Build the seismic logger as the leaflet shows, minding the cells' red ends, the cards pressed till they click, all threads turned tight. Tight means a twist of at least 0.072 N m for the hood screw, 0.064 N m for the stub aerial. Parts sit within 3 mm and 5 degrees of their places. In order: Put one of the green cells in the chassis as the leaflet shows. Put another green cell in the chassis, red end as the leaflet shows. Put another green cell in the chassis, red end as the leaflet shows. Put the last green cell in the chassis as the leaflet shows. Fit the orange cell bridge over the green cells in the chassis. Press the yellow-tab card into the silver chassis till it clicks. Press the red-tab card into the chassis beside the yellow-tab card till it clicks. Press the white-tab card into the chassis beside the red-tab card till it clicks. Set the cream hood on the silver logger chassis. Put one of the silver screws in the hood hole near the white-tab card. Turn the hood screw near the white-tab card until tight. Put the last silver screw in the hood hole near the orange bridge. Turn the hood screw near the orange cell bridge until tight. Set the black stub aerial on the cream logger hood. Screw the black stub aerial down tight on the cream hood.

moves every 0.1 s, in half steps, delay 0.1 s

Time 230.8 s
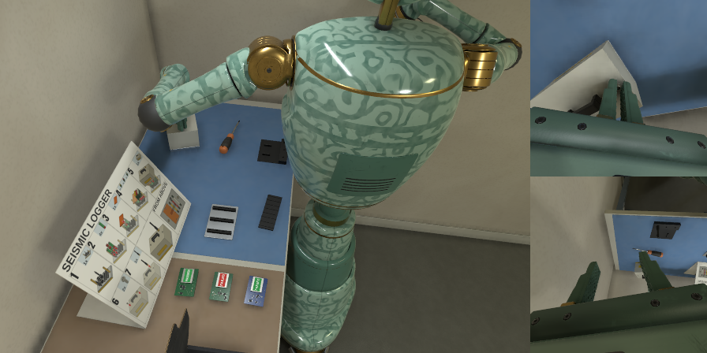C548 R596665542452585521503526403058e685643505 L439736510499600500446499416008e441659441

hold
L500506500
hold
hold
hold
L498504499
L500504500
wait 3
L501504498
hold
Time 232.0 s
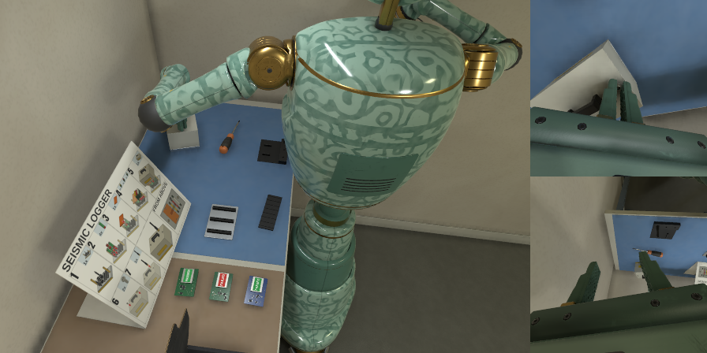C548 R596665542452585521503526403058e685643504 L439736510499600500446499416008e442659441

L499504497
L498504499
hold
L497504501
hold
hold
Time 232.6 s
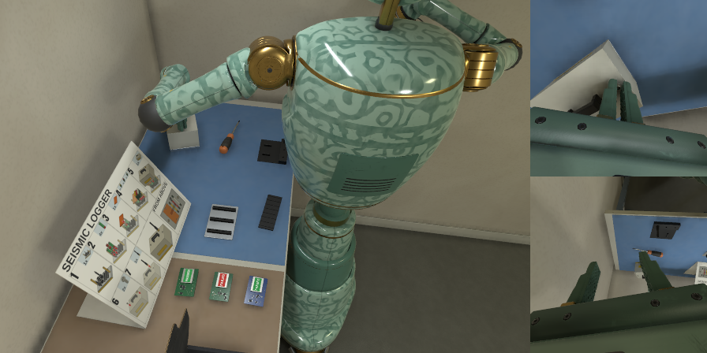C548 R596665542452585521503526403058e685643504 L439736510499600500446500416008e442659441

L498504503
L500504504
L501504503
L501504503503502499500
L503504502
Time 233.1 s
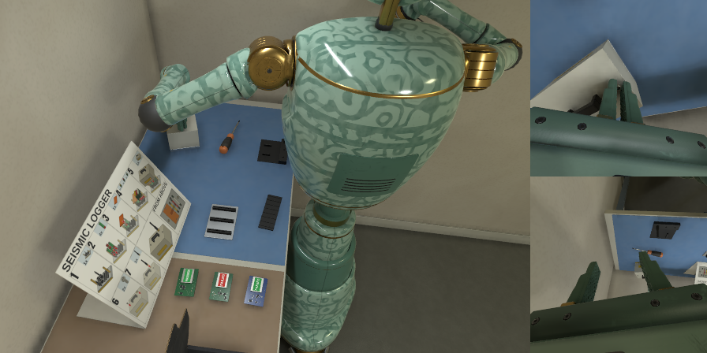C548 R596665542452585521503526403058e685643505 L439736510499600500446499416008e442660441

L505502503
L504504500
hold
L505504498
L506502497
